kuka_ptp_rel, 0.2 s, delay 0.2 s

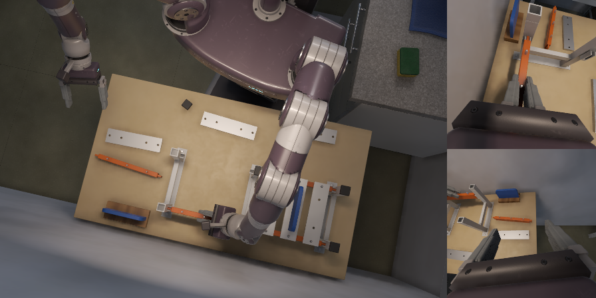R joints 51 30 30 114 98 44 9, 393 -353 287, 64 30 -70, 42 -91 0, 94. L joints 6 72 14 75 75 41 31, 531 97 135, 16 -62 -77, -97 -26 1, 15. Torso joints 898. Base. Camera 469 140 1522, -11 -6 -99, -47 89 0

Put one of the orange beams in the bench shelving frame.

L: PTP_REL {A1 -0.02, A2 0.01, A3 0.05, A4 -0.02, A5 0.07, A6 0.00, A7 -0.25}
L: GRIP(34.2)
